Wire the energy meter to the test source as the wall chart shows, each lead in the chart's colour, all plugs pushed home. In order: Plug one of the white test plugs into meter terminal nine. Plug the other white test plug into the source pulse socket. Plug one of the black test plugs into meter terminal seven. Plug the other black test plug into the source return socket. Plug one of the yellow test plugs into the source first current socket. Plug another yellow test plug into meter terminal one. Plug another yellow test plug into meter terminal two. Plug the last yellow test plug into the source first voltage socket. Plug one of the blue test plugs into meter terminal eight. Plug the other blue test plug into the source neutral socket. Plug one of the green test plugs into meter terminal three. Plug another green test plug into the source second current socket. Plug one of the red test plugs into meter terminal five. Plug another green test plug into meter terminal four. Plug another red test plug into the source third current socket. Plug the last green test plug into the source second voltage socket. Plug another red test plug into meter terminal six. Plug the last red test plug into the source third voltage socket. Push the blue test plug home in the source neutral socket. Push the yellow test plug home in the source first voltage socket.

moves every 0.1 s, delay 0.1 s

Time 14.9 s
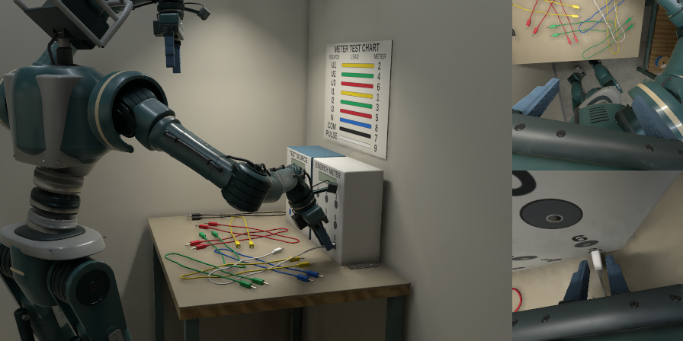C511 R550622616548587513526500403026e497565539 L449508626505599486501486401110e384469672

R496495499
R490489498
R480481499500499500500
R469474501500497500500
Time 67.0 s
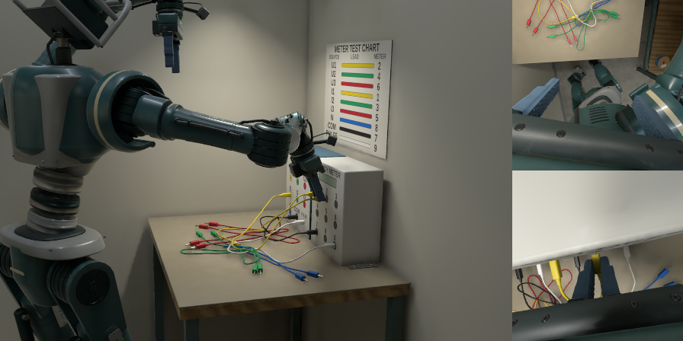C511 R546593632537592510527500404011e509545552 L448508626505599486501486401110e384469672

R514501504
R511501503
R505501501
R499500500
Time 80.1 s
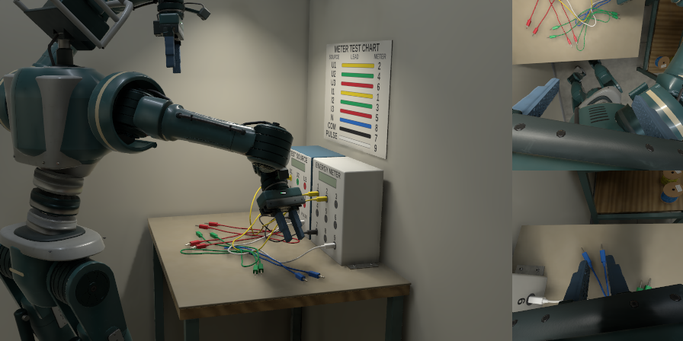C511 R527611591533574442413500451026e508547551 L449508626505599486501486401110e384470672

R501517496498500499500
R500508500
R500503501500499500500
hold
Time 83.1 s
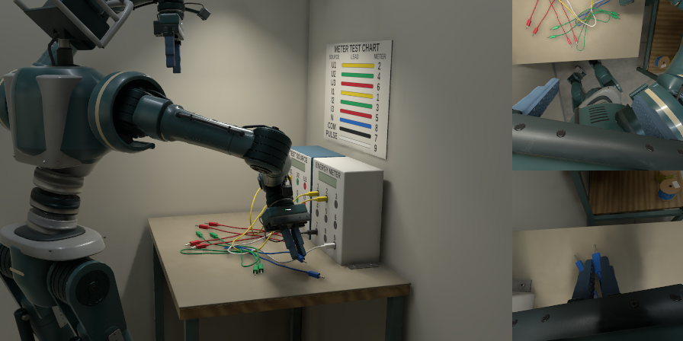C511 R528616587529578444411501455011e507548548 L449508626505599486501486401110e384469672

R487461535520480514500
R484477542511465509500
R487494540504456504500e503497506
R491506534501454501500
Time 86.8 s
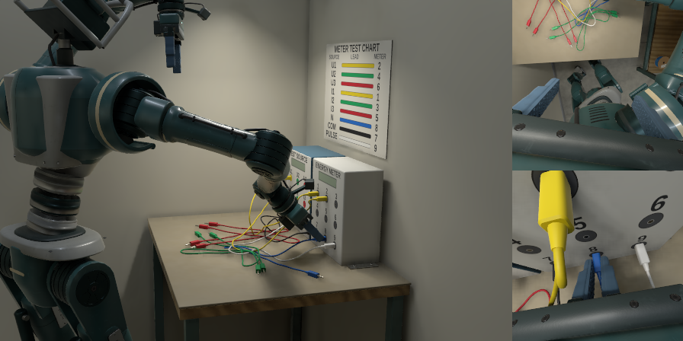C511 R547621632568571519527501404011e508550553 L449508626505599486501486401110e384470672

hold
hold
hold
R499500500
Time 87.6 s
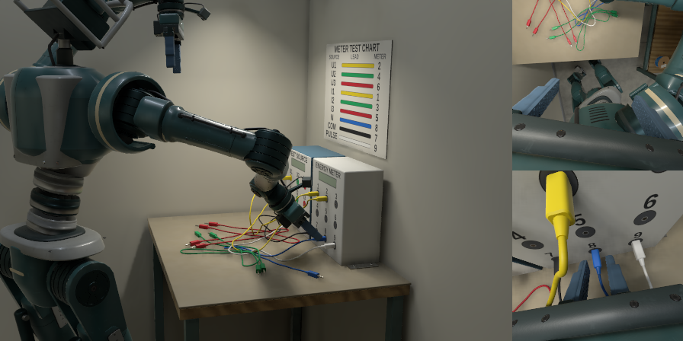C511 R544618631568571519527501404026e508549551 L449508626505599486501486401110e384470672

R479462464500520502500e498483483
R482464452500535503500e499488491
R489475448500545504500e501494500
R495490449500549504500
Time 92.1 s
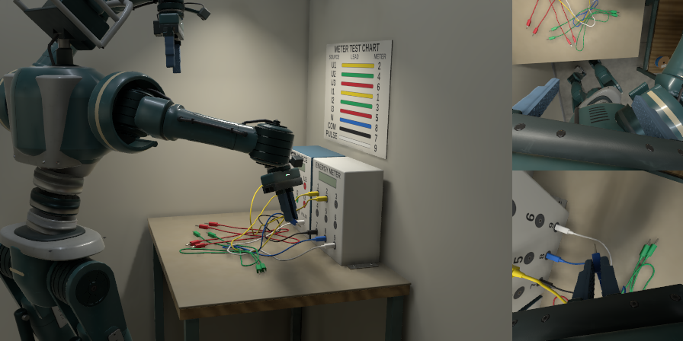C511 R526604618526594476433500426011e509546555 L449508626505599486501486401110e384470672

R474495567501485501500
R474498567500483500500
R475502567501480500500
R476506569501476500500e486502557
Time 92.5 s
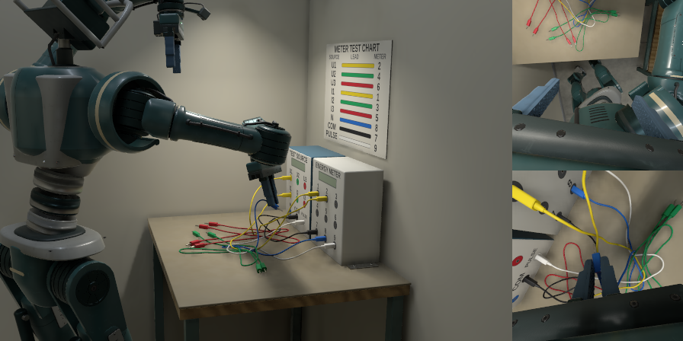C511 R513601650527595485453499412011e509549580 L449508626505599486501486401110e384469672

R478510568501473499500e482500554
R480513569501470497500e478500552
R484519568501466488500
R492524565502466478500
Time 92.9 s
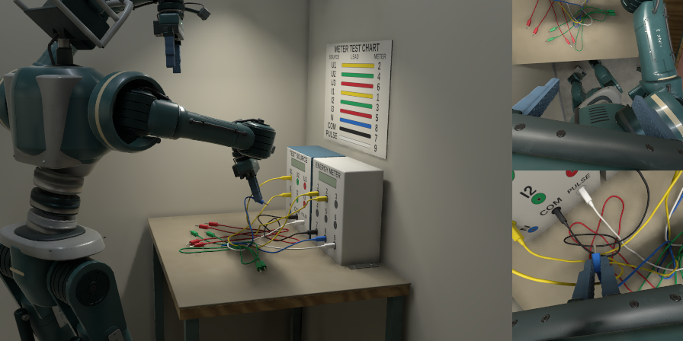C511 R504606680534594498493500400011e501550605 L449508626505599486501486401110e384469672

R507531557503474475500
R523533544505485477500
R535526524505493485500
R538515506e498504500
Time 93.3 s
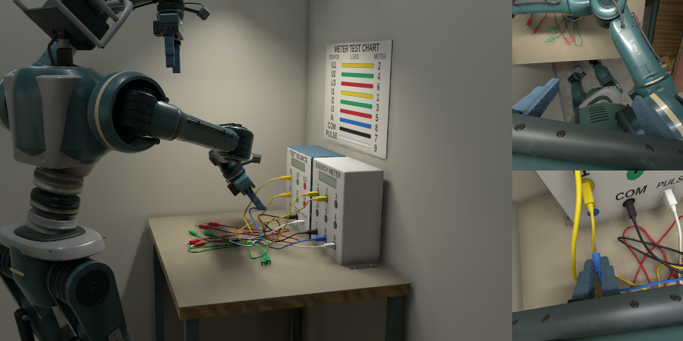C511 R509618702561578515525500403011e488555621 L449508626505599486501486401110e384469672

R532507497e505498495
R520503495
R509501496
hold
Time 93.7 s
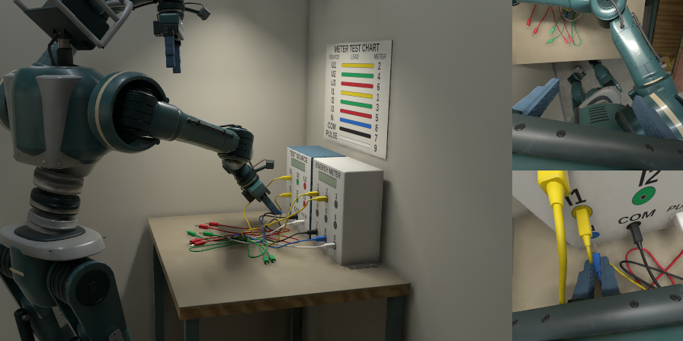C511 R520620701563576517526501403011e488556620 L449508626505599486501486401110e384469672

hold
R501501500
hold
R497500499
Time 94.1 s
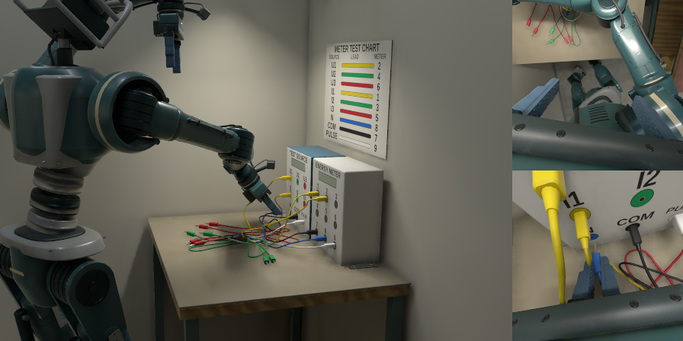C511 R520621701563576517526500403011e489556620 L449508626505599486501486401110e384470672

R491500498
R487500496
R483500495
R480500494
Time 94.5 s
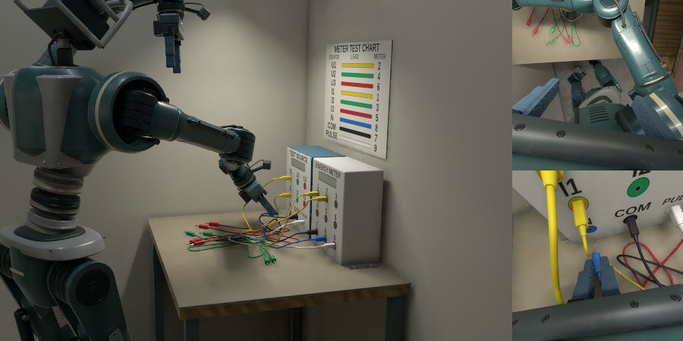C511 R516621700562576517526501403011e489556619 L449508626505599486501486401110e384470672

R475500493
R472500494
R469500497
R475501503
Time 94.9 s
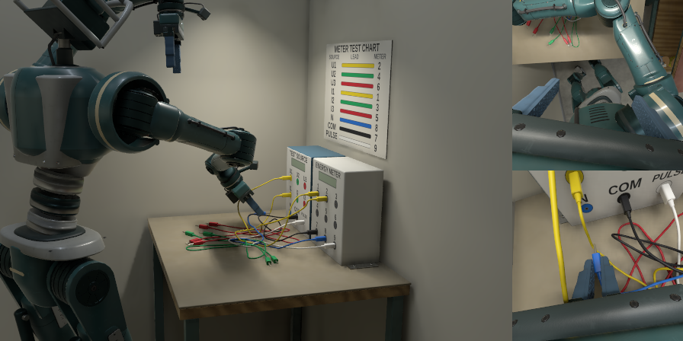C511 R505620697562576517526501403011e490557618 L449508626505599486501486401110e384470672

R485501511
R501500515e489496513
R515500515
R528499513
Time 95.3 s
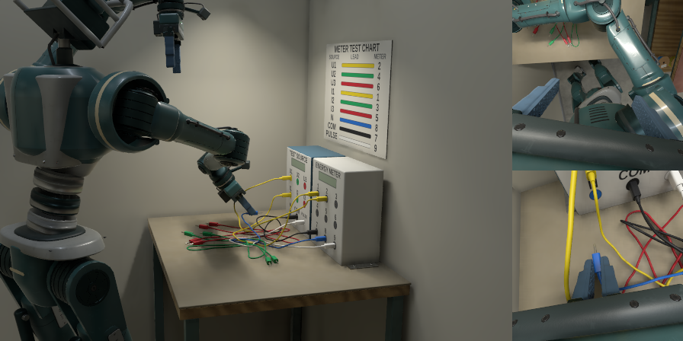C511 R502621702563576517526500403011e486557622 L449508626505599486501486401110e384469672

R536500511
R537500510
R532500509
R521500506
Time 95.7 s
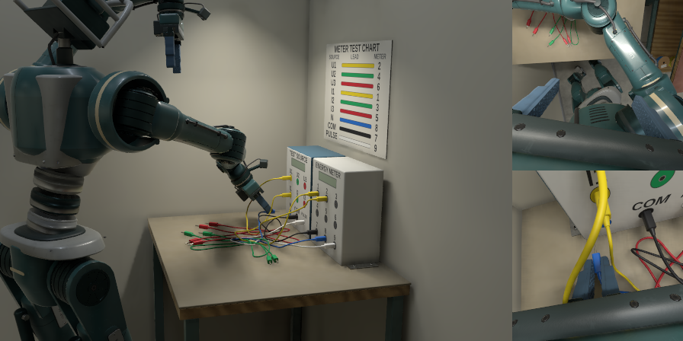C511 R516621706562576517526500403011e483557625 L449508626505599486501486401110e384469672

R511500503
R505500499
R504500494
R504500489
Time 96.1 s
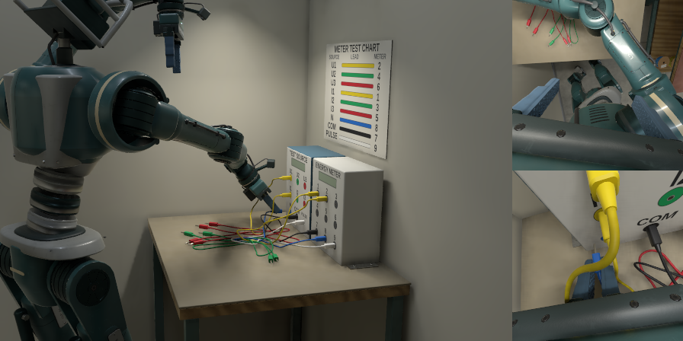C511 R521621707562576517526500404011e482556626 L449508626505599486501486401110e384469672

R504500487
R503500489
R502500492
R502500495
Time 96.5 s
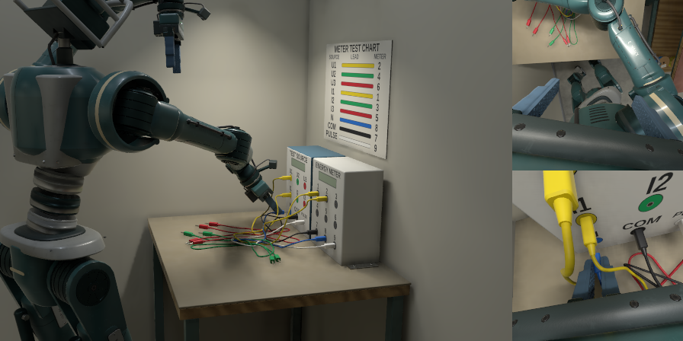C511 R522621703562576517526501403011e487556621 L449508626505599486501486401110e384469672

hold
hold
hold
hold
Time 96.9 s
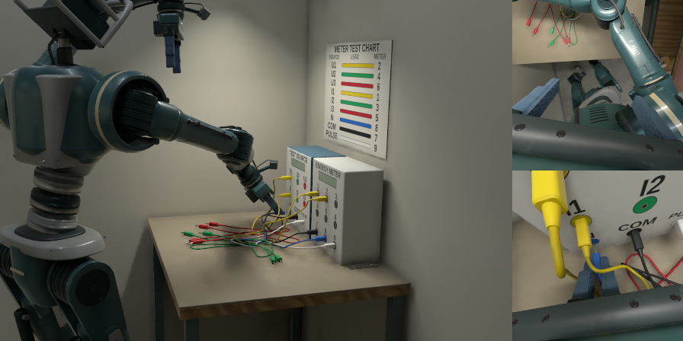C511 R522621702563576517526500403011e488556620 L449508626505599486501486401110e384469672

hold
R499499501500499500500
R500498501500498500500
R502498501
R504499502
R507500503
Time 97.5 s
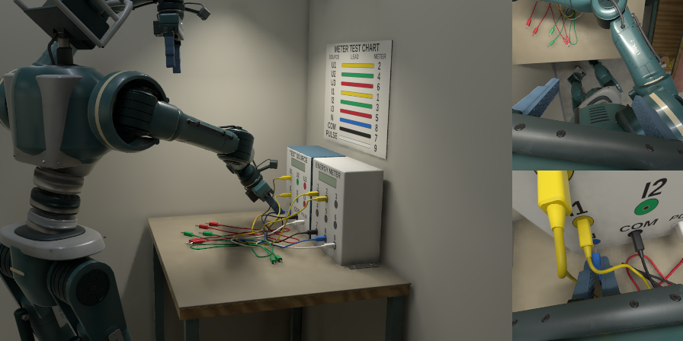C511 R523620702562576518528500404011e488556620 L449508626505599486501486401110e384469672

R510500503
R513500503
R516500504501499500500
R517500505
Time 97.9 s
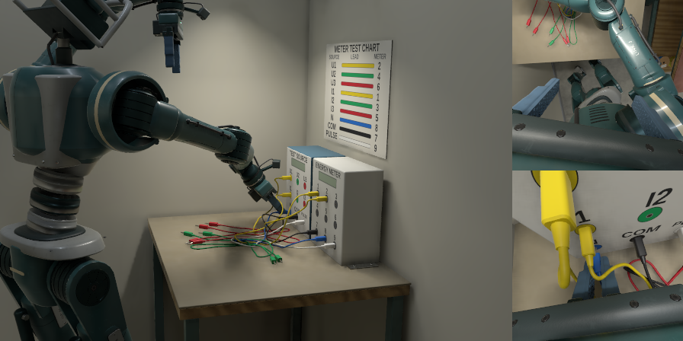C511 R525620703563576518527500404011e487556621 L449508626505599486501486401110e384469672

R516500504
R516500504
R514500504
R508500502e504495499
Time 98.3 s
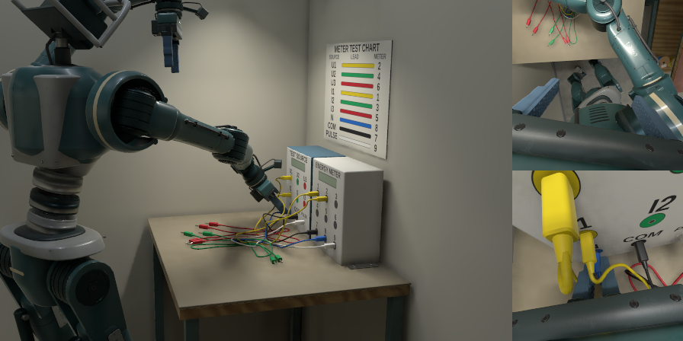C511 R526620703563575518527499404011e486557622 L448508626505599486501486401110e384469672

R499500499
R498500499
hold
hold
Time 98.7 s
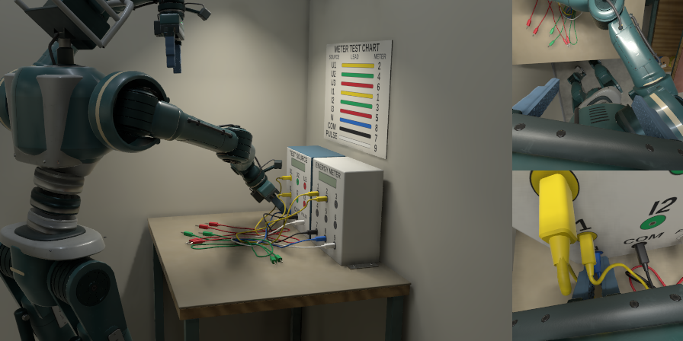C511 R527620703564574519528500404011e487556621 L449508626505599486501486401110e384469672

hold
R498499499499500503515
hold
R500499499
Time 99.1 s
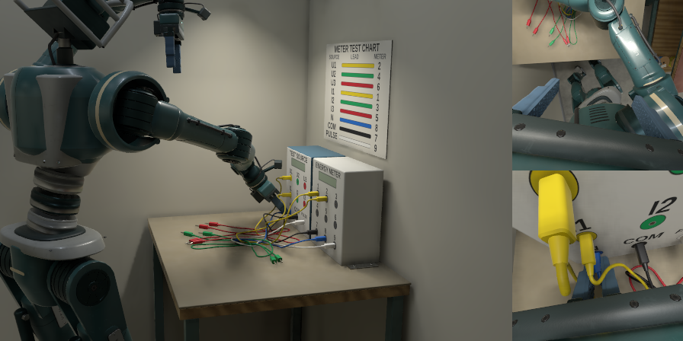C511 R526620703564575519528500404015e487556621 L449508626505599486501486401110e384469672

R502500499
R501499499
R497494497
R493487493
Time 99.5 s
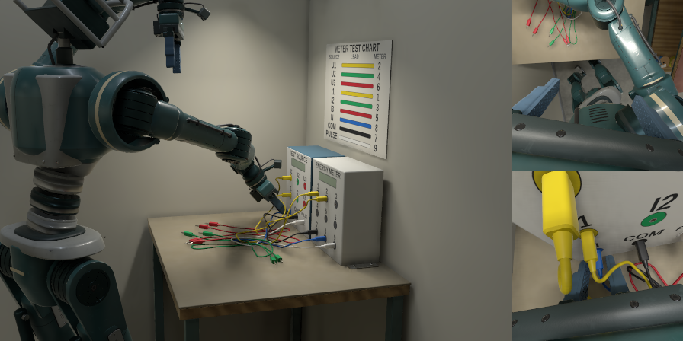C511 R526620703563576518528500404026e487555621 L449508626505599486501486401110e384469672

R486478482500501502500
R480470469499505506500
R480469452498515514500e528483469
R483470440497527523500e525486467
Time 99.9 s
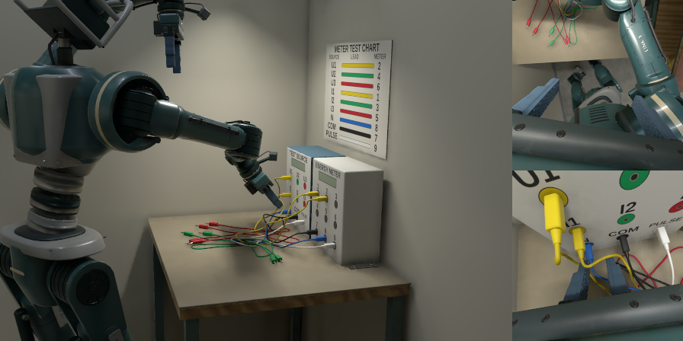C511 R520612696560578516525501403026e495552614 L449508626505599486501486401110e384469672

R487476433498536527500e523492461
R490482431501542527500e521498454
R492488429504547521500e519502445
R494493428504549514500
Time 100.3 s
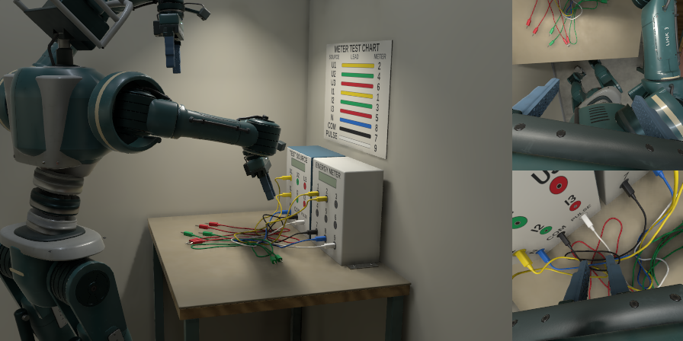C511 R514601669531595494477502403026e506548597 L449508626505599486501486401110e384470672

R496501428501550505500
R497509429495550498500
R498521432487546494500
R499531440482537493500
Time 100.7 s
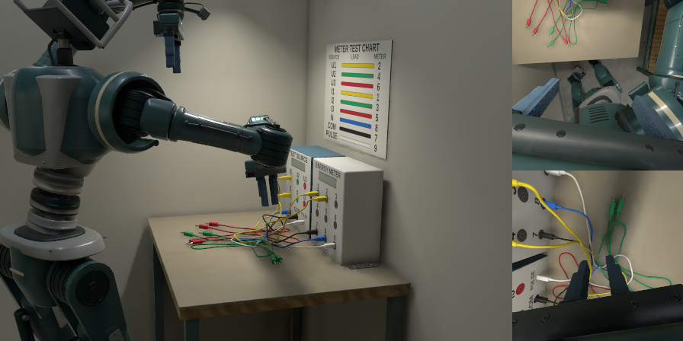C511 R512600642514598485424501436026e510550573 L449508626505599486501486401110e384470672

R500537456483523494500e497510494
R500536474487510496500
R500527489493503498500
R499518496
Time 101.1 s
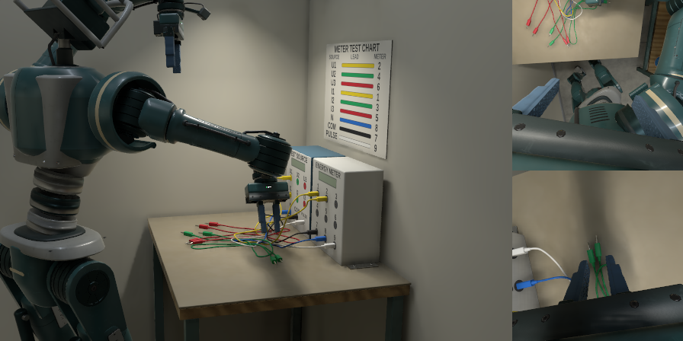C511 R512615619511589456403500476026e509554569 L449508626505599486501486401110e384469672

R500508499
hold
R500500500
hold
R501500498500500500495
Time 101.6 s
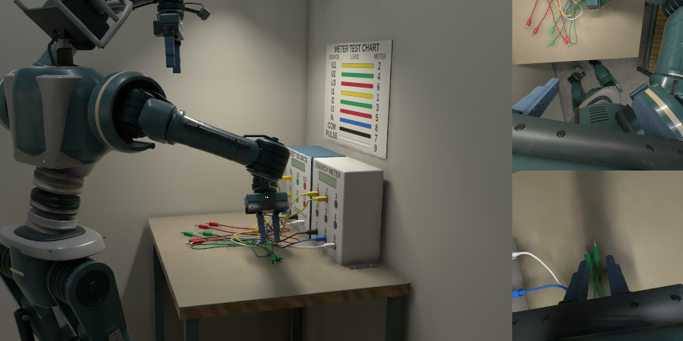C511 R512620618511588454403500477026e508556569 L449508626505599486501486401110e384469672

R503500488
R506501477499500500500
R507503473499501500500
R506506477
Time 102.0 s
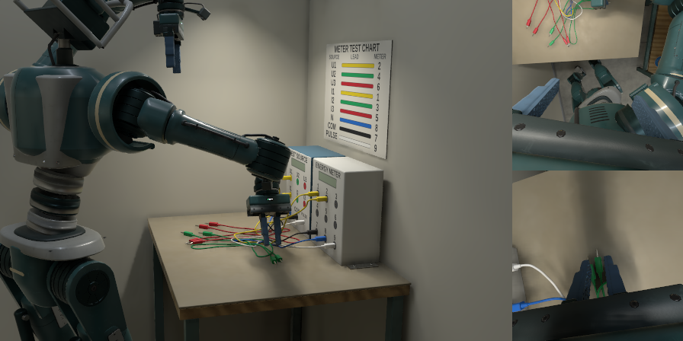C511 R514620612511588453403500477021e508555565 L449508626505599486501486401110e384469672

R504512486
R501518494499500500500
R500519498
R500517501
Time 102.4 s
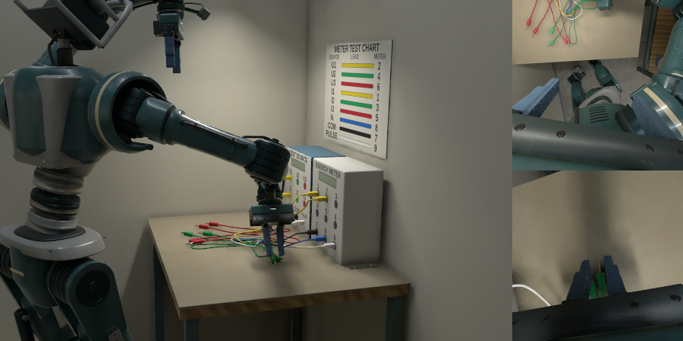C511 R515626607511587453402500478021e507556560 L449508626505599486501486401110e384470672

R499511506
R497505511
R496502513
R497500513
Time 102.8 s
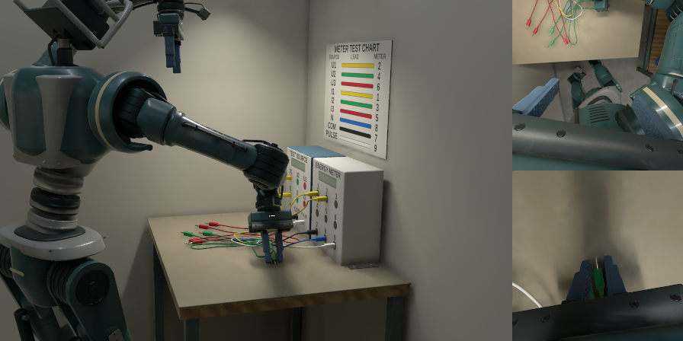C511 R514630610511587453403500478021e507559563 L449508626505599486501486401110e384469672

R498501511
R499502508
R499503505
R499503503
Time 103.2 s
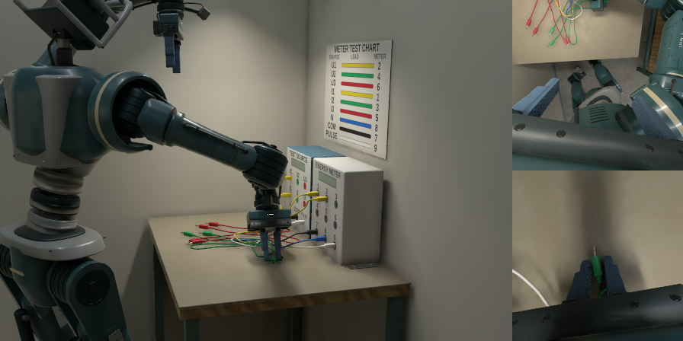C511 R514630614511587452402500478021e506560567 L449508626505599486501486401110e384469672

hold
R499503501
R499503501501500500479
hold
R499503501500499501500
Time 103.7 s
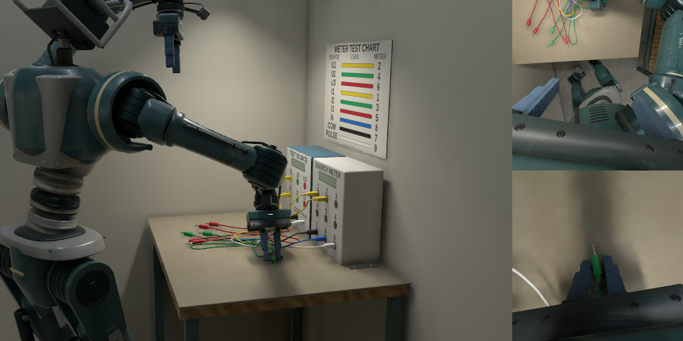C511 R514630614511587453402501478020e506560568 L449508626505599486501486401110e384469672

hold
hold
hold
hold
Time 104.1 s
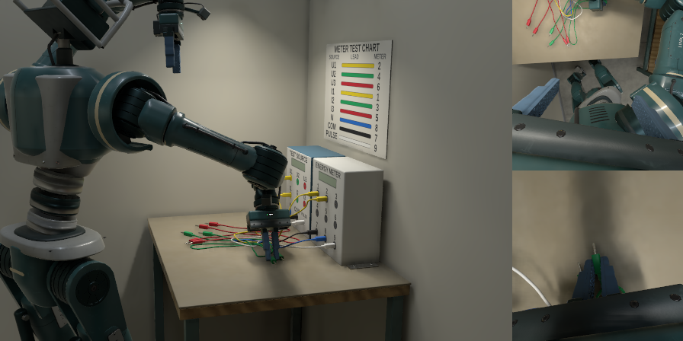C511 R514631614511587452402501478011e506560568 L449508626505599486501486401110e384470672

hold
R499495500
R500485500e503491497
R502468500e506484495
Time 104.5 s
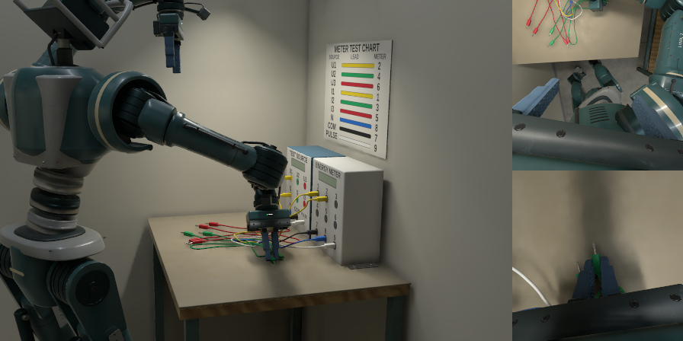C511 R513630614511587453403500477011e506560568 L449508626505599486501486401110e384470672

R502453499500499500500e507480492
R504442498500493500500e507476490
R507436497500485500500
R511441496500470500500
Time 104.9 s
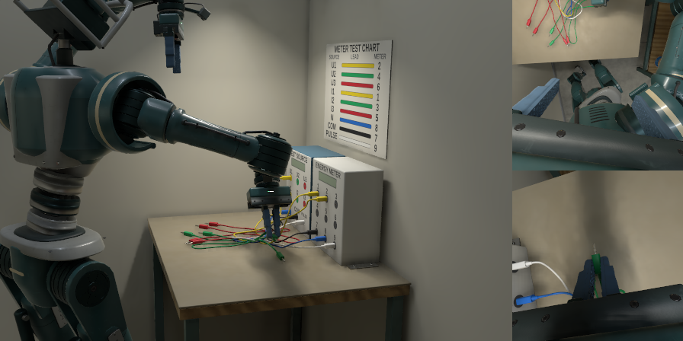C511 R514611614513588454404501473011e509552565 L449508626505599486501486401110e384470672

R513451496500457500500
R515465496500451500500
R516475497500450500500
R518484498500449500500
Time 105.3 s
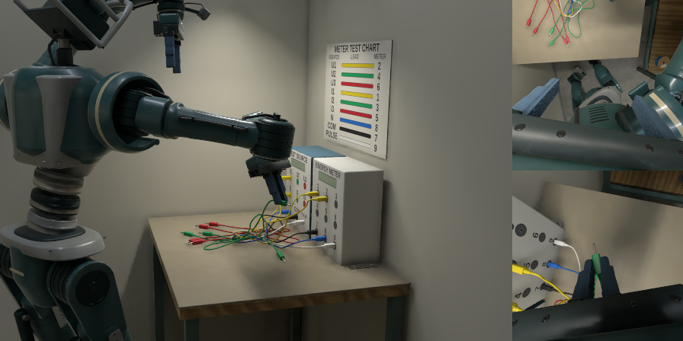C511 R520590612536588469433501426011e510542555 L449508626505599486501486401110e384470672

R521490500500450500500
R528499501499451500500
R535507503500456500500
R537514505500472500500
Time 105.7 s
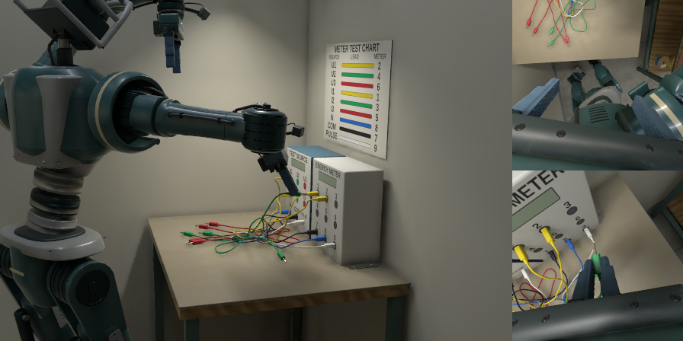C511 R529586612547588500500500400011e504536536 L449508626505599486501486401110e384470672

R534518505500488500500
R525517505
R514512504
R506505502
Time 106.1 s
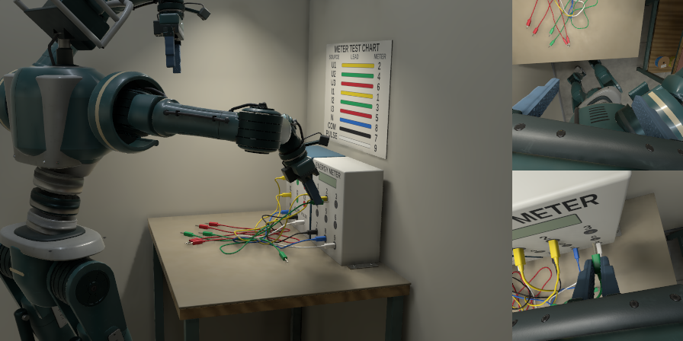C511 R543592614545588513526500404011e503535533 L449508626505599486501486401110e384470672

hold
R500500500
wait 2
R502500501
R505500503500500499500
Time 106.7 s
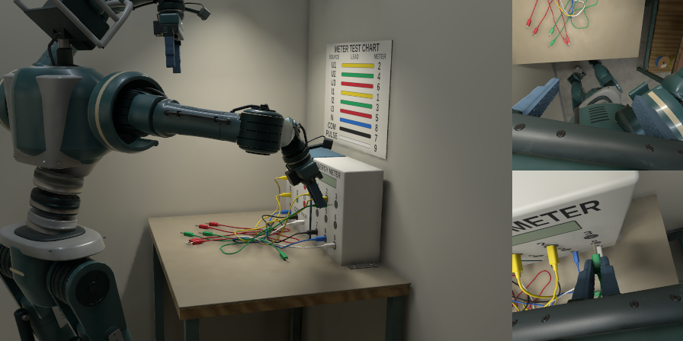C511 R545593614546588513526500403011e503536534 L449508626505599486501486401110e384470672

R507500503
R508500502
R509500502
R510500503
